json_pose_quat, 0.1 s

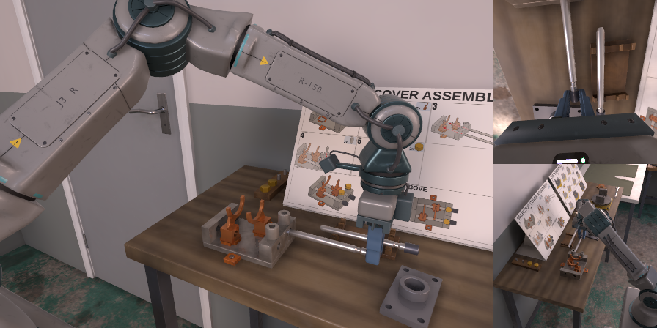R 478 -396 33, 0 1 -100, 100 -4 0, 17. Base. Camera -18 -437 373, 82 46 -35, 47 -88 -5
{"arm": {"position": [0.478, -0.396, 0.033], "rotation": [0.001, -0.720, -0.694, -0.003], "gripper": 0.017}, "base": [0.000, 0.000, 0.000]}

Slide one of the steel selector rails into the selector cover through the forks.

{"arm": {"position": [0.478, -0.387, 0.034], "rotation": [0.002, -0.719, -0.695, -0.003], "gripper": 0.000}}
